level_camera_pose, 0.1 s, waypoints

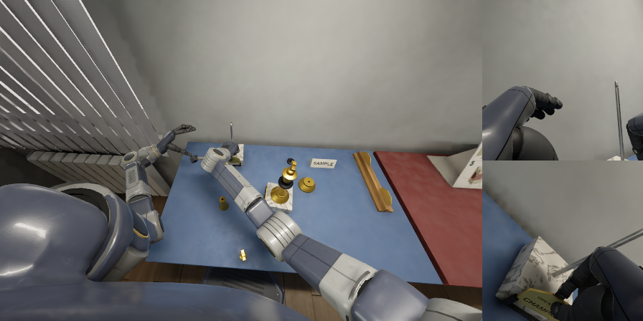R -48 615 471, 24 95 18, 8 -20 98, 0, tips 14 40 124, 16 53 126, 6 45 64, -10 42 58, -22 41 52. L -224 532 495, 86 45 25, -18 71 -68, 96, tips 15 12 123, 21 -106 124, 4 -106 125, -13 -107 122, -28 -104 102. Base. Head 16 53. Camera 1475, 0 81 59, 100 0 0
R488654368524595518508480598000t500500500i500500500m500500500r500500500l500500500 L444633374586545525482571432096t500500500i500500500m500500500r500500500l500500500 B500500500 E500500

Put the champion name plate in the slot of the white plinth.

R489655368521597513508485599000t502507498i502492497l501499501 L444633374585546525482571432096 E499498
